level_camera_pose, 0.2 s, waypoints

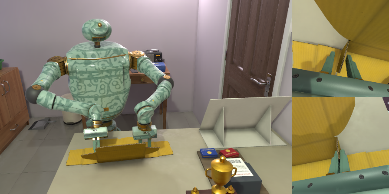R -246 655 939, 10 77 -63, -99 1 -16, 2. L -18 660 972, 0 100 0, -99 0 -17, 30. Base. Camera 1490, -1 37 93, 100 2 0
R439664485510577437401501484002 L496665493500600500401500483030 B500500500

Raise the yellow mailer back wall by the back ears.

R439664484510577437401500484000 L496665493500600500401500483000
